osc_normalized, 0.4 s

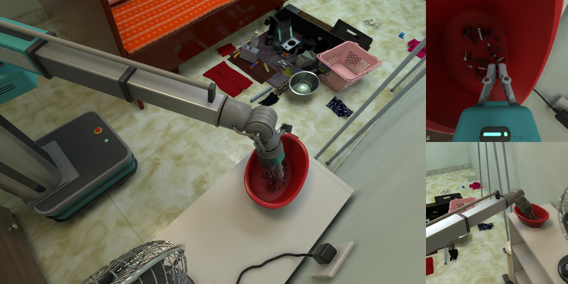R 484 -948 32, 11 -49 -87, 18 -85 50, 4. Camera 145 -992 649, 38 35 -86, 73 -69 4

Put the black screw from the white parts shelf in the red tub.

[0.000, 0.000, 0.000, 0.000, 0.000, 0.000, 0.57]
